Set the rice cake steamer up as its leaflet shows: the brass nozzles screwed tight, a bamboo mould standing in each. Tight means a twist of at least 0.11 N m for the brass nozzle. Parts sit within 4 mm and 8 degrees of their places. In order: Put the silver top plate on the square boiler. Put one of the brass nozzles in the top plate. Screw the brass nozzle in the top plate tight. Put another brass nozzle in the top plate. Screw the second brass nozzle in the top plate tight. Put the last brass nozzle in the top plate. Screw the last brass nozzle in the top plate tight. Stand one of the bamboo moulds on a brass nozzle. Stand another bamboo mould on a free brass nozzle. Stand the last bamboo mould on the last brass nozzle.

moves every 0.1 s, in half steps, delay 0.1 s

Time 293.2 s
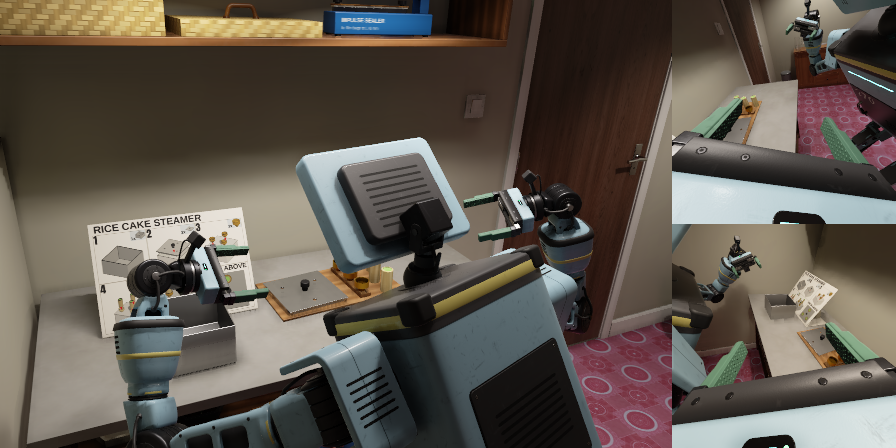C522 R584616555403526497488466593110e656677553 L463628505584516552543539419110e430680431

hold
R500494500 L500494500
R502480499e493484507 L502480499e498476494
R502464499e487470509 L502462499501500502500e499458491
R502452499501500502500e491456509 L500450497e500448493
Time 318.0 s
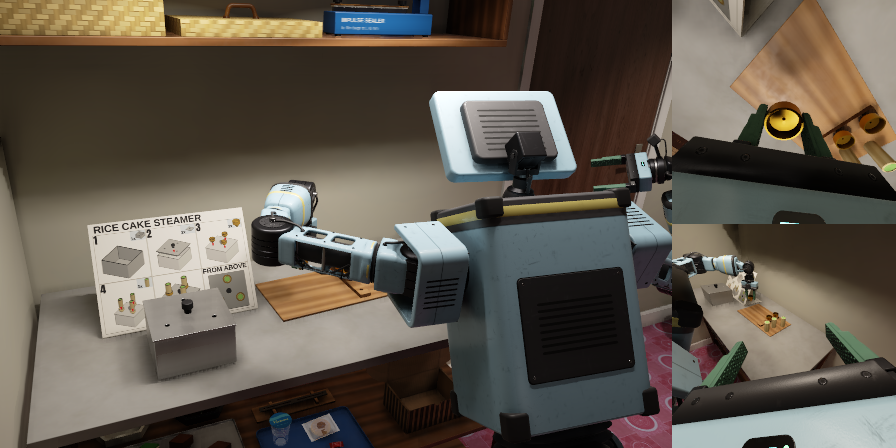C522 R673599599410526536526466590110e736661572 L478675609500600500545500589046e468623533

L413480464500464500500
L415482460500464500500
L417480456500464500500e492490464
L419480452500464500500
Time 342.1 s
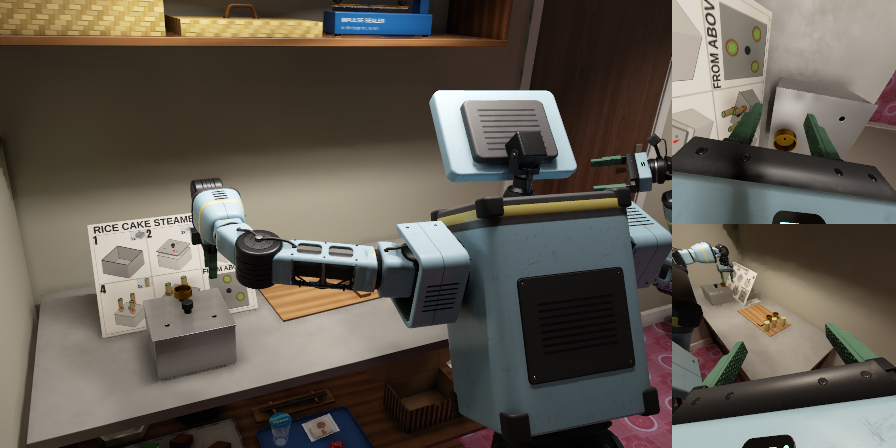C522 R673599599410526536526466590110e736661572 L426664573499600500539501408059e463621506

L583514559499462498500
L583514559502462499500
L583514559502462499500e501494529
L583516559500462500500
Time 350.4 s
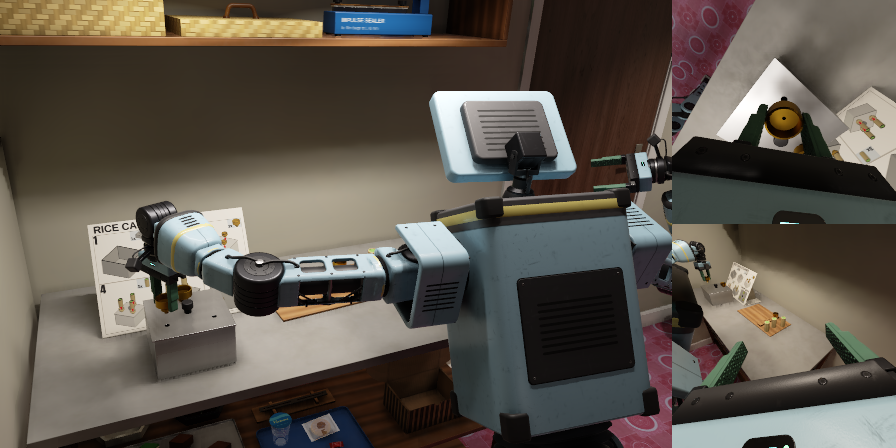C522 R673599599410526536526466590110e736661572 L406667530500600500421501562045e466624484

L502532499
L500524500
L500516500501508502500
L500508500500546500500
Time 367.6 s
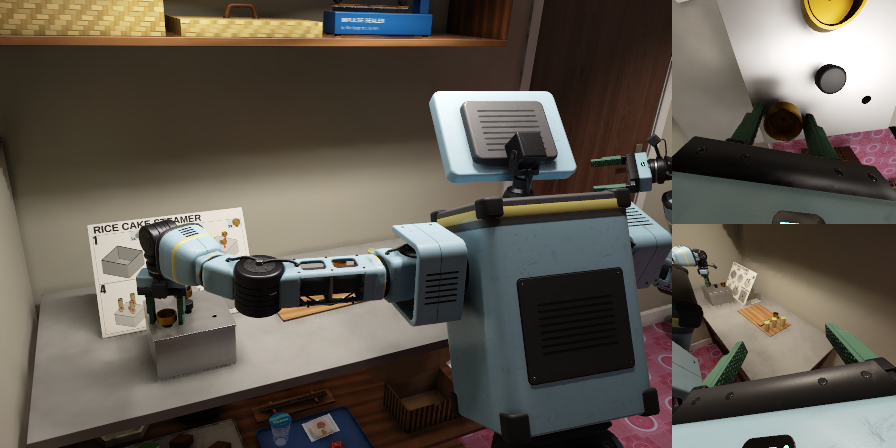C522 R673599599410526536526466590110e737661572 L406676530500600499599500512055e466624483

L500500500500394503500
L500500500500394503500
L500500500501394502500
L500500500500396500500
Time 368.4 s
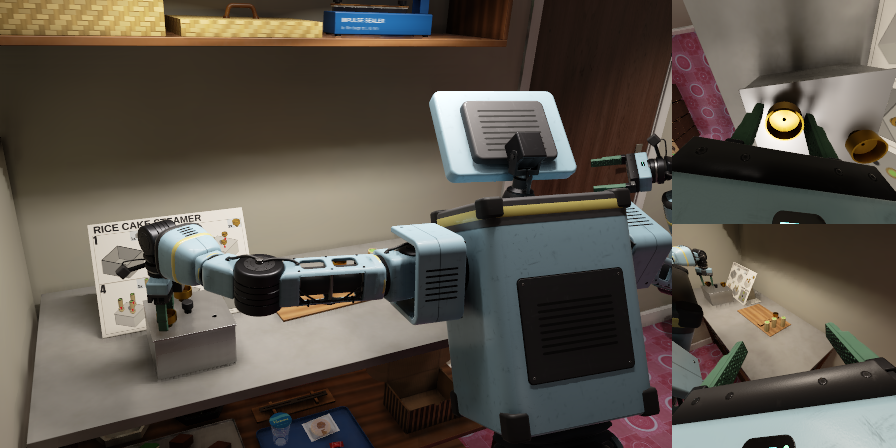C522 R673599599410526536526466590110e737661572 L406676530500600499486501599055e466624483

L500502500499490498492
L500500500500544500500
L500500500500584500492
L500500500499600498500
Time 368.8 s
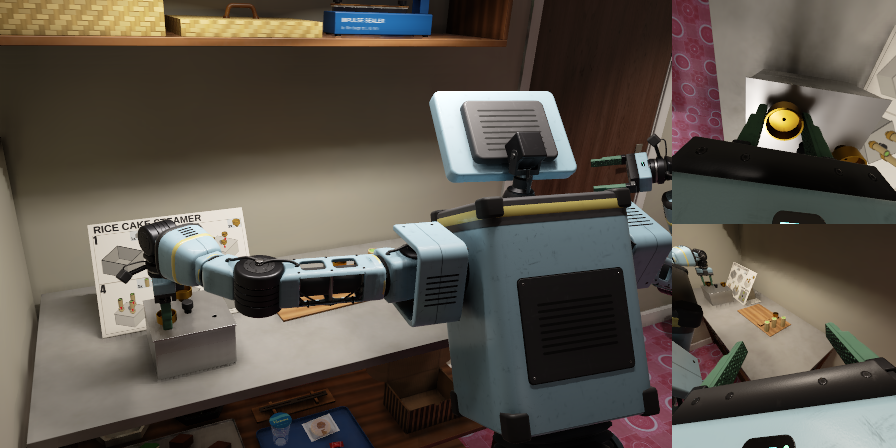C522 R673599599410526536526466590110e737661572 L405676530500600499474501597046e466625483

L501500502500604497500
L500500500499602498500
L500500500499602498500
L500500500499602498500
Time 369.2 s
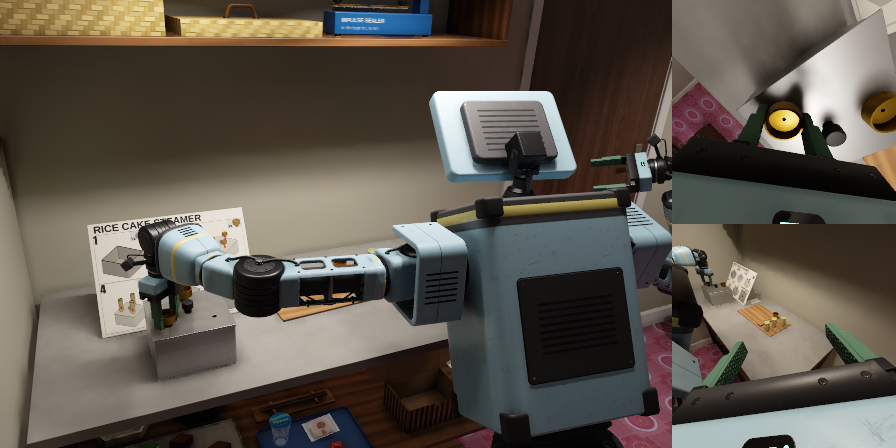C522 R673599599410526536526466590110e737661572 L405676530500600499548501587046e466624483

L500500500499602498500
L500500500500602497500
L500500500500604497500
L500500500500602497500e499506498
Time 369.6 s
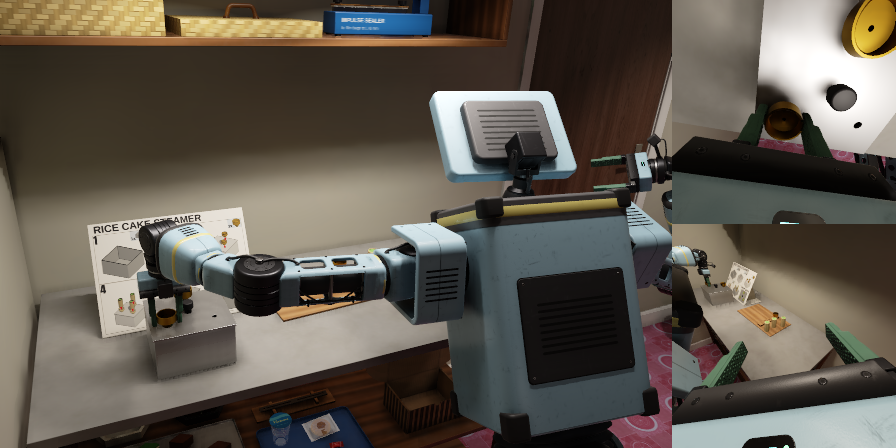C522 R673599599410526536526466590110e737661572 L405677530500600499596501528046e466624483

L500500500500602497500
L500500500500602497500
L500500500500602497500
L500500500500592497500
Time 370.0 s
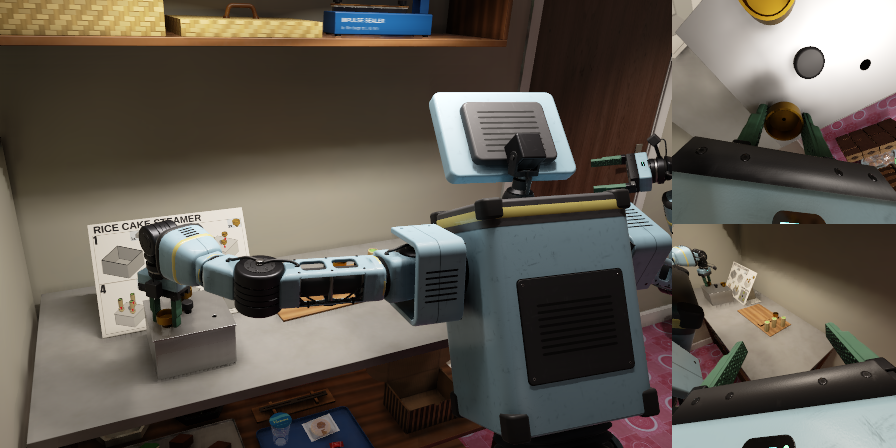C522 R673599599410526536526466590110e737661572 L405677530499600499588500452046e467624483

L500500500499582498500
L500500500499570498500
L500500500499558498500
L500500500499546498500
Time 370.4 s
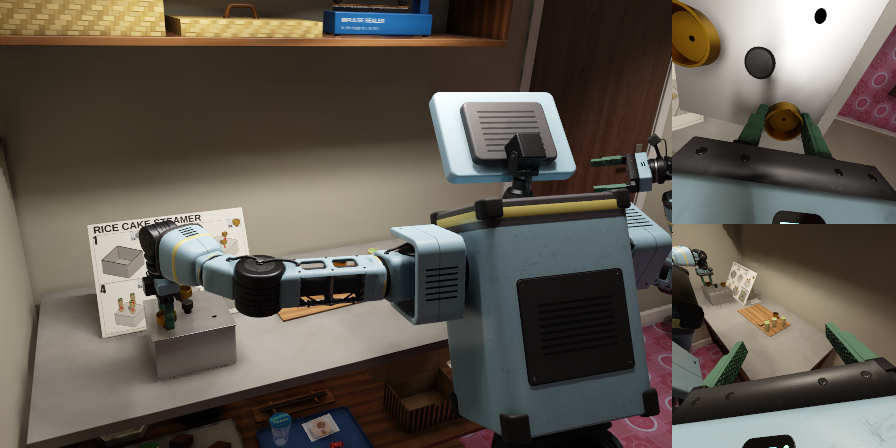C522 R673599599410526536526466590110e737661572 L406677530499600500548500413046e467624482

L500500500499534498500
L501500502499520498500
hold
hold
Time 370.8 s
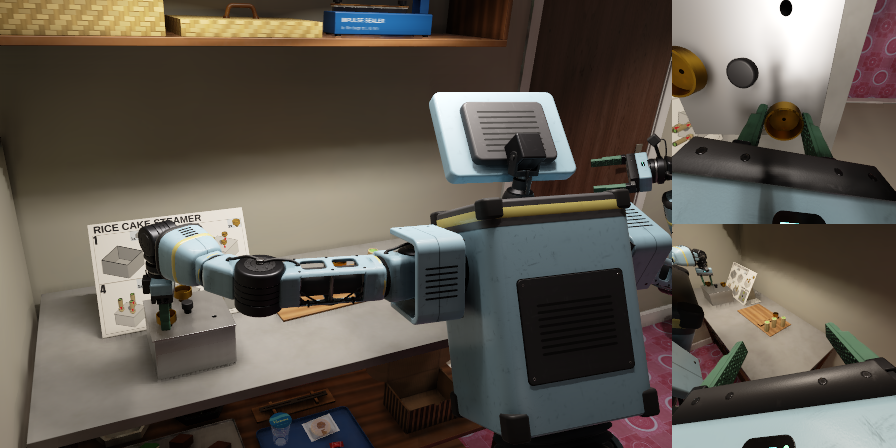C522 R673599599410526536526466590110e737661572 L405677530500600500519500402046e467624482

L500500500499530498500
L500500500499562498500
L501500502499572498500
L500500500499568498500
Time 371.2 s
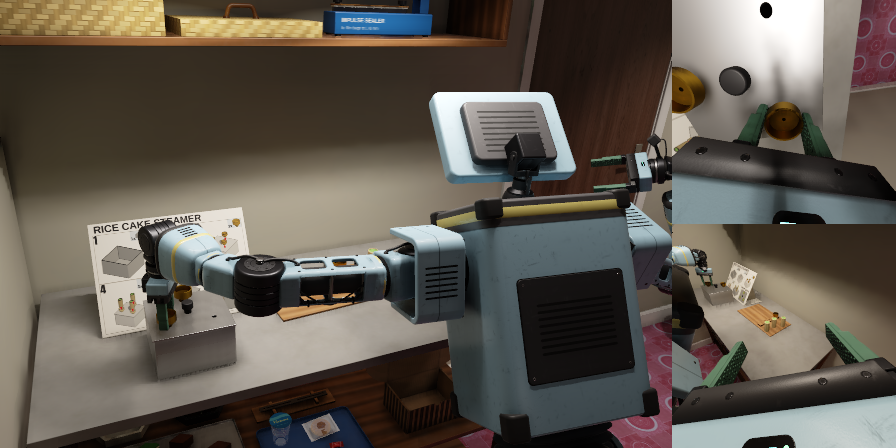C522 R673599599410526536526466590110e737661572 L406677530500600500497500400046e467624483

L498500501499544498500
hold
L501500502498504501500
hold
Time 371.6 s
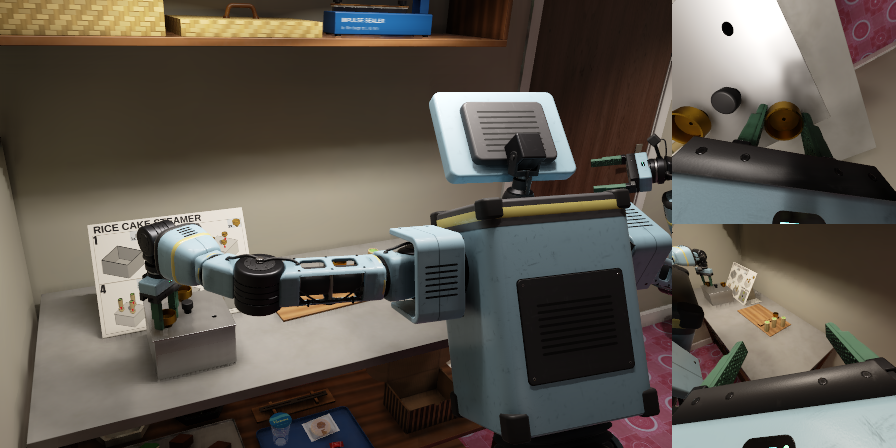C522 R673599599410526536526466590110e737661572 L405677530501600500465500406046e466624483

hold
L501500502498502501513
hold
hold
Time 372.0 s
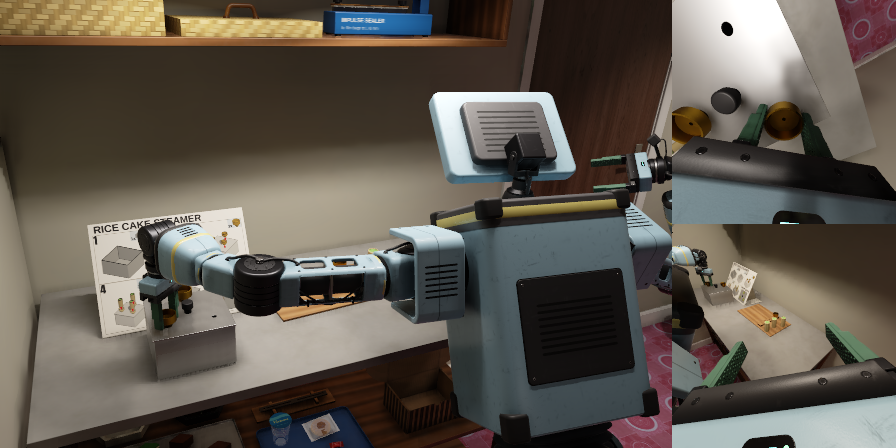C522 R673599599410526536526466590110e737661572 L405677530500600500465500406053e466624483

hold
L499494498
L500468500500498500500
L505444507500494500500
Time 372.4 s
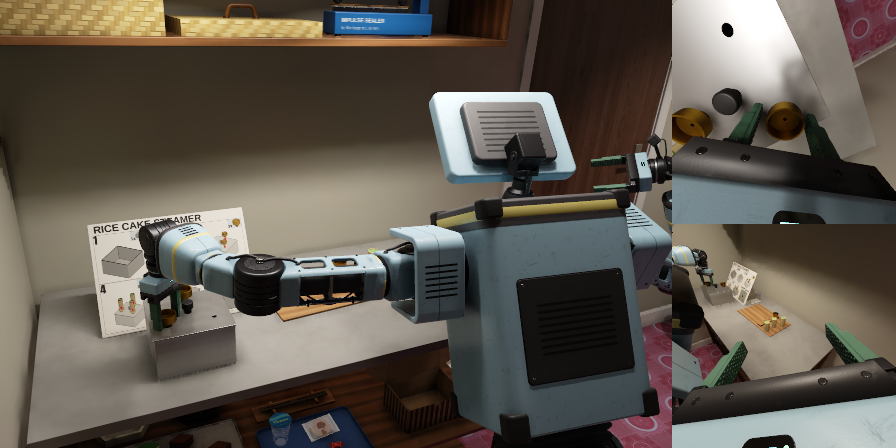C522 R673599599410526536526466590110e737661572 L406676530500600499464499407059e466624483

L525442529500482500500
L545456554500470500500
L558476567500464500500
L562492574500462500500
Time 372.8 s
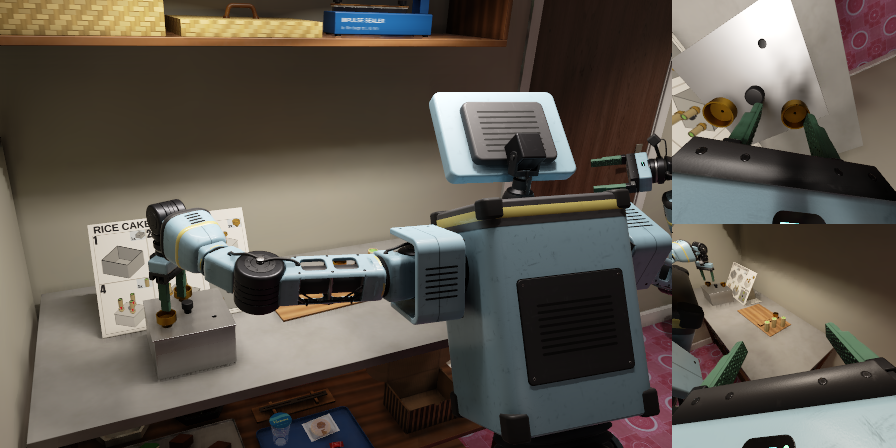C522 R673599599410526536526466590110e737661572 L411665536500600499477499403059e466623484

L562502574500462500500
L562506574502464499500
L563508575502462499500
L563510575502462499500
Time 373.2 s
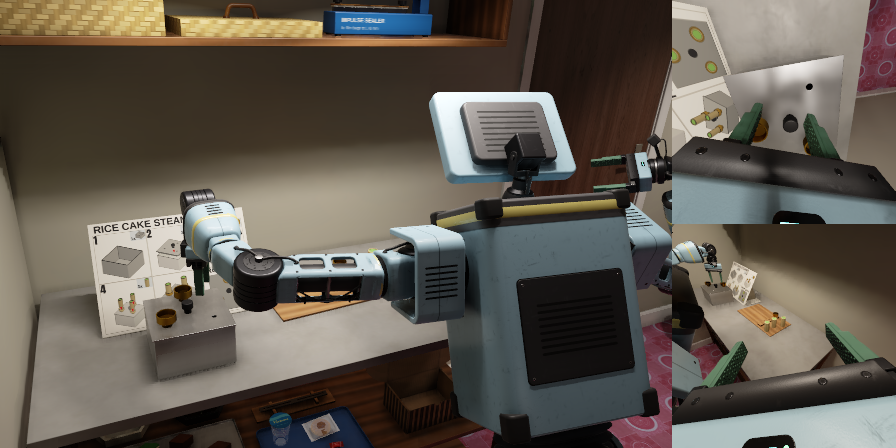C522 R673599599410526536526466590110e737661572 L425664552500600499505499400059e465624488

L563512575500462500500
L562512574500464500500
L563512575500464500500e493506549
L564512572500462500500
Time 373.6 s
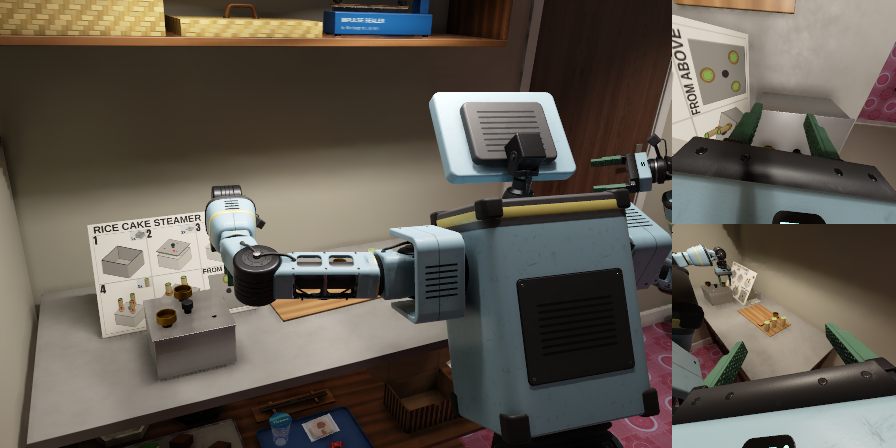C522 R673599599410526536526466590110e737661572 L439667569500600499533499406059e464626498

L562510574503462500500
L562514574502464499500
L562512574500464500500
L562512574500462500500
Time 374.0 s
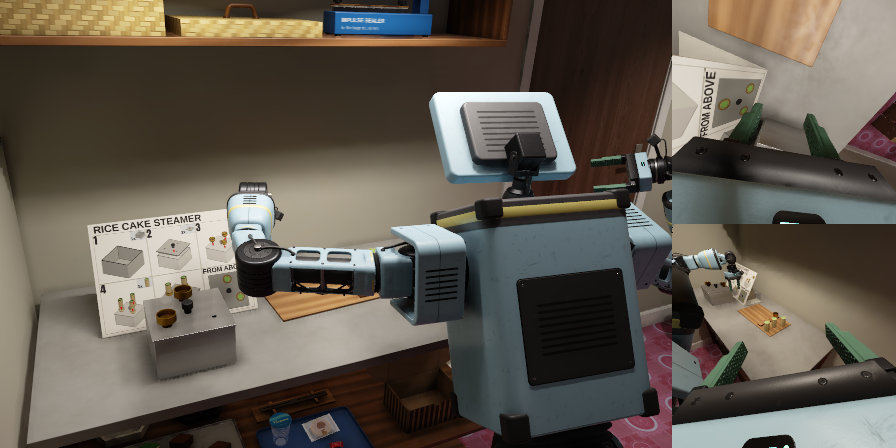C522 R673599599410526536526466590110e737661572 L453669585500600500558500419059e463628510

L564512572500462500500
L564512572501464502500
L562512574501464502500e518504570
L562512574500462500500e523504574
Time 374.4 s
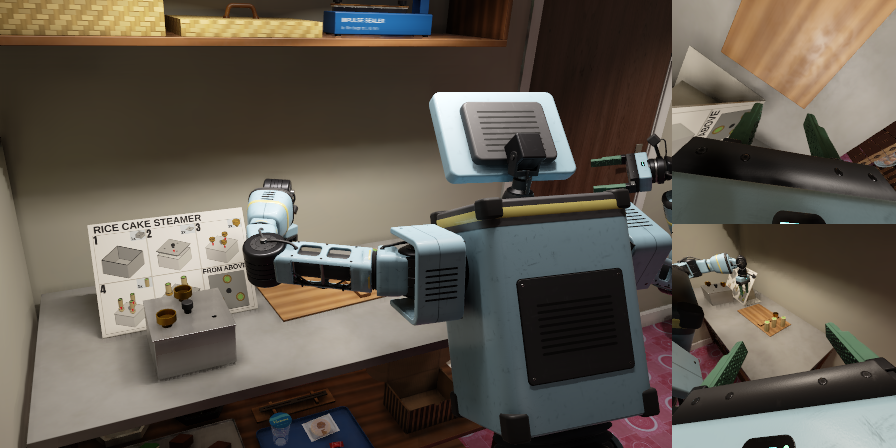C522 R673599599410526536526466590110e737661572 L467672601500600500579500439059e466631526

L562512574500462500500e528506574
L564514572501464502500
L563512575503464500500
L562512574502462499500
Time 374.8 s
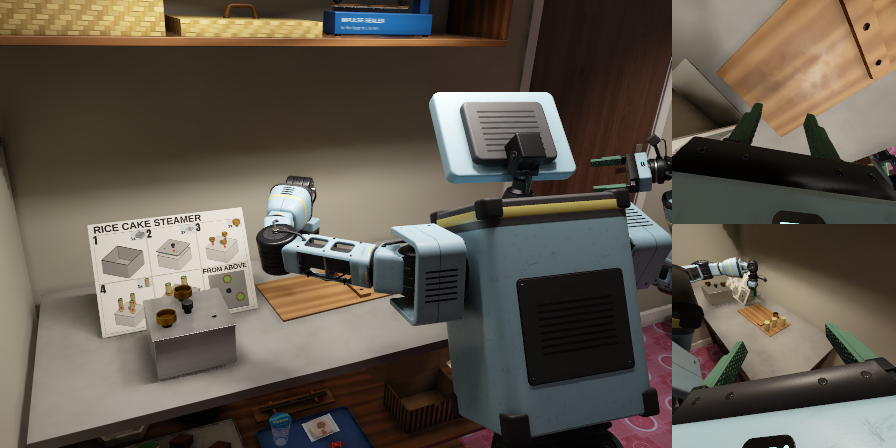C522 R673599599410526536526466590110e737661572 L481675618500600499593500463059e472632542

L562512574500462500500
L562514574501464502500
L565516574501464502500
L564520572501464502500
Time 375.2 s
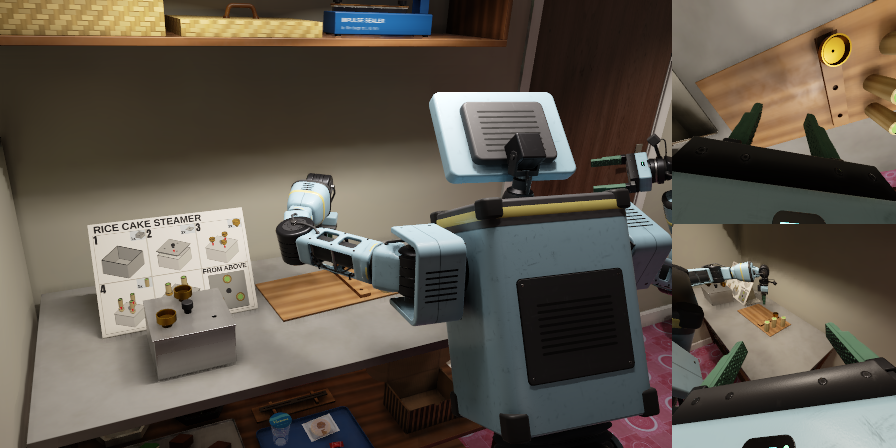C522 R673599599410526536526466590110e737661572 L493677632500600499599500488059e483633559

L560524570501464502500
L556530565501466502500
L540534545500474500500
L521536527500484500500
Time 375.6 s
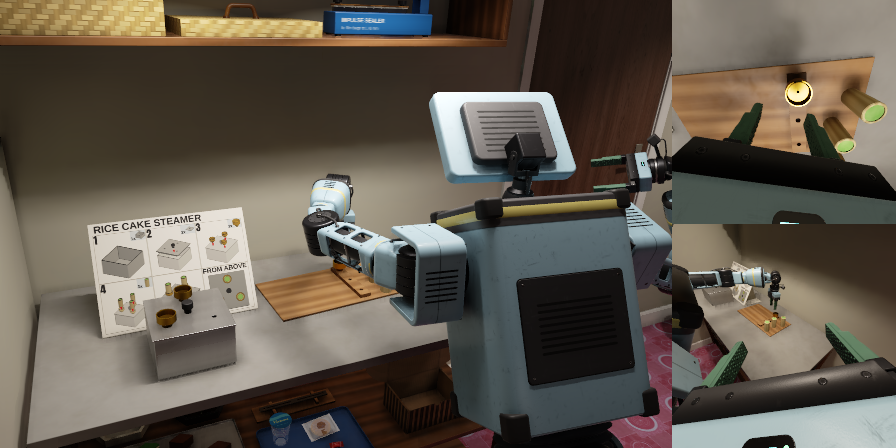C522 R673599599410526536526466590110e737661572 L508683650500600499598500519059e498634574

L507524510503492500500
L502508503
hold
hold
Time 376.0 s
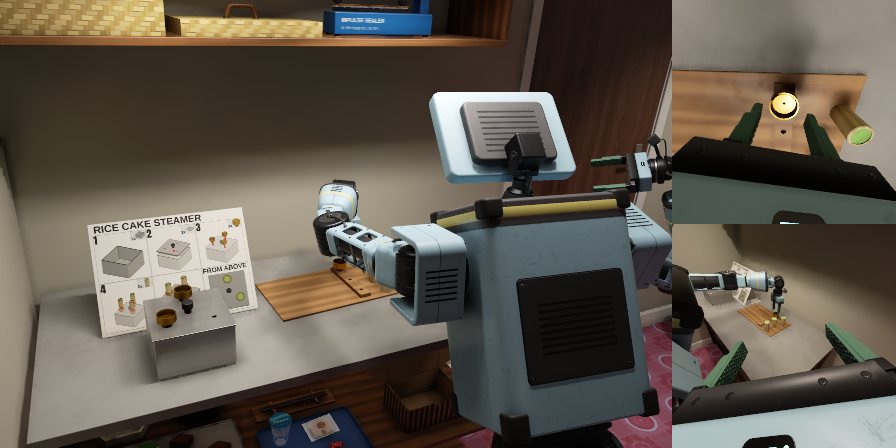C522 R673599599410526536526466590110e737661572 L511688653500600500596500527059e503636576

L500526500
L500550500
L500556500
L498544501
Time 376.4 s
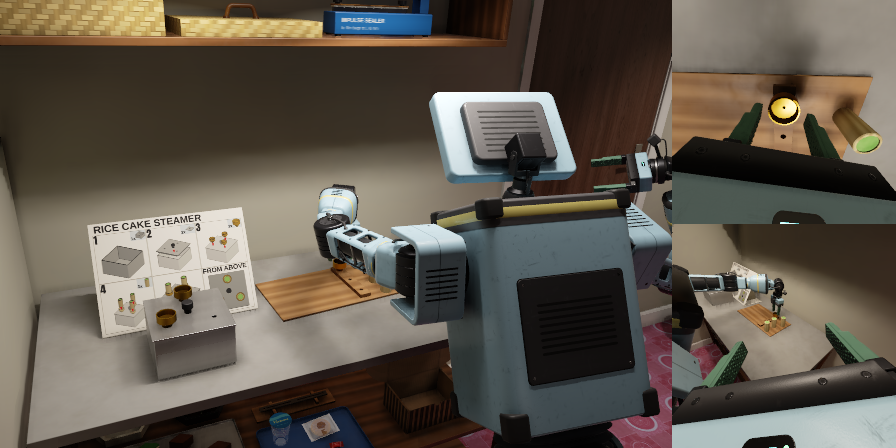C522 R673599599410526536526466590110e737661572 L511693653500600500596500527059e504639576

L500526500
hold
L500500500
L500500500500500500460
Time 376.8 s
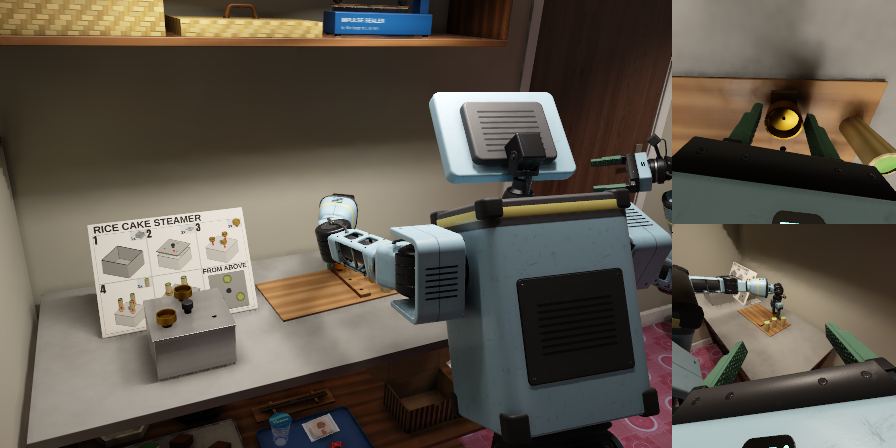C522 R673599599410526536526466590110e737661572 L511699654500600500596500527059e505641576

L500500500500500500460
L500500500500500500460
L500500500500500500490
L500500500500500500490
L500500500500500500490
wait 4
L499470498500496500500
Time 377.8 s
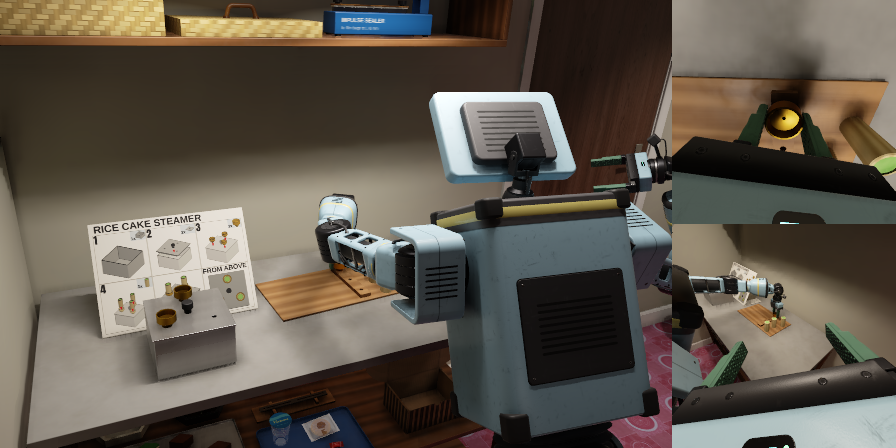C522 R673599599410526536526466590110e737661572 L511699654500600500596500527045e505642576

L495440493500492500500
L480430472500480500500
L463440448500468500500
L451450434499464498500
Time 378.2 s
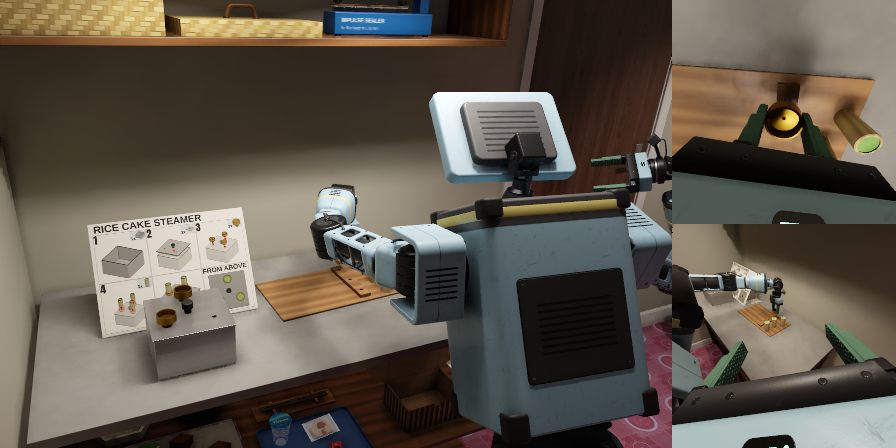C522 R673599599410526536526466590110e737661572 L509689651499600500594501534045e500638574

L448462427499462498500
L447470425499462498500
L446474423497462500500
L444478422498462501500
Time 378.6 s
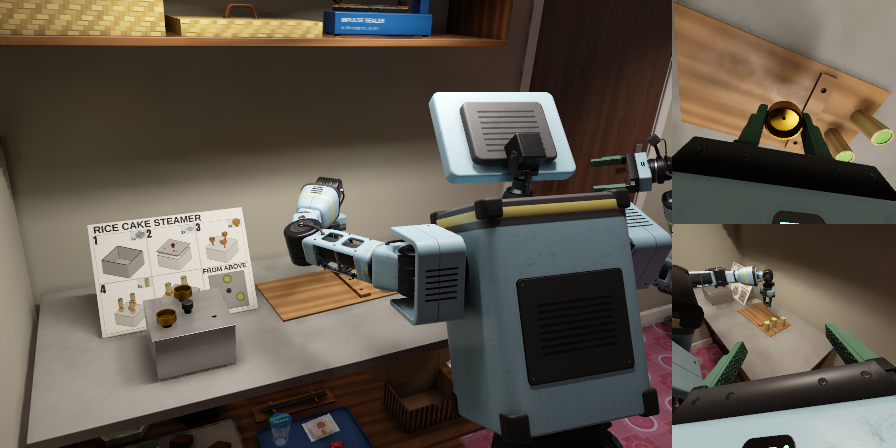C522 R673599599410526536526466590110e737661572 L498680636500600501581500559045e484636560

L444482422500462500500
L444482422499462498500
L444480422499462498500
L446482423500464500500
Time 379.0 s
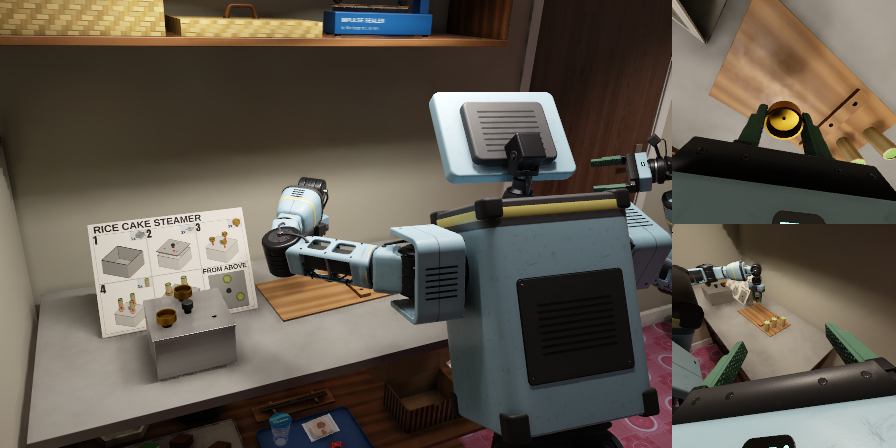C522 R673599599410526536526466590110e737661572 L486676618500600500560500580045e473635543

L444482422500464500500
L446480423497464500500
L446480423497462500500
L444482422500462500500
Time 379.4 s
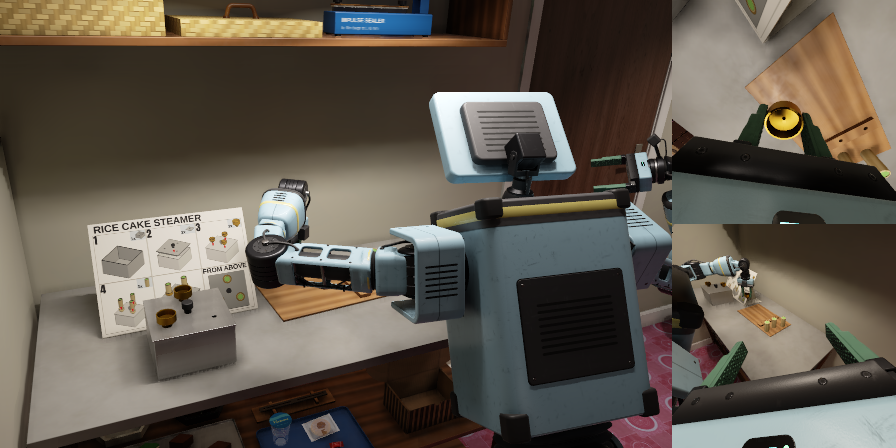C522 R673599599410526536526466590110e737661572 L474672601500600500536500593045e466633526

L444480422500464500500
L444480422500464500500
L446482423500464500500
L446482423500464500500
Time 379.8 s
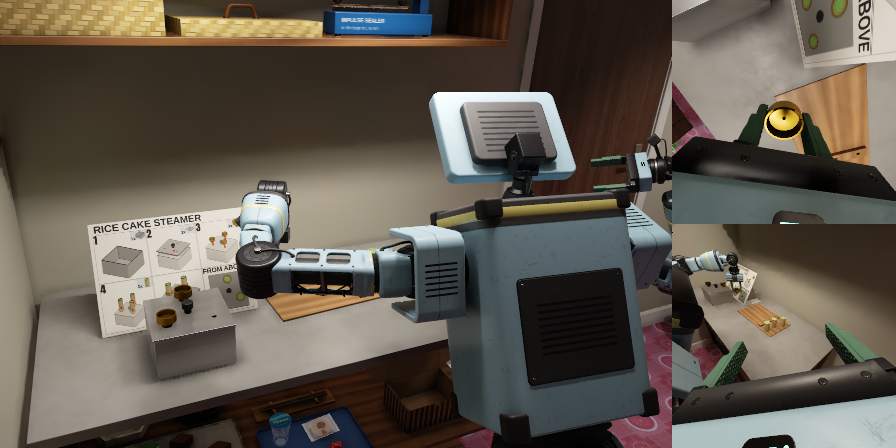C522 R673599599410526536526466590110e737661572 L461668584500600500508500600045e463629508

L446480423498462501500
L446480423498462501500
L444482422500462500500
L444484422500464500500
